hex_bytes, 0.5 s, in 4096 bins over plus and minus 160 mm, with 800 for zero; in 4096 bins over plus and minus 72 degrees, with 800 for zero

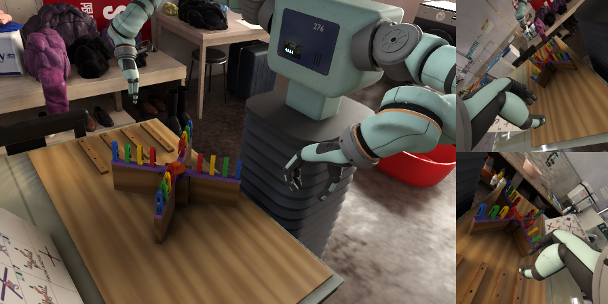R -245 469 962, 0 100 0, 29 0 -96, 15, tips 13 20 104, 13 59 106, 5 37 62. L 174 362 447, 0 100 1, 85 0 -53, 31, tips 12 -18 104, 18 -61 105, 4 -62 105. Base. Camera 703, 5 55 83, 100 -9 0

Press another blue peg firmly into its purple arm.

601C8C8447FE803986D0A8008008008008008008008008007FD8038028008008009E1800800800800800800800800800800800800
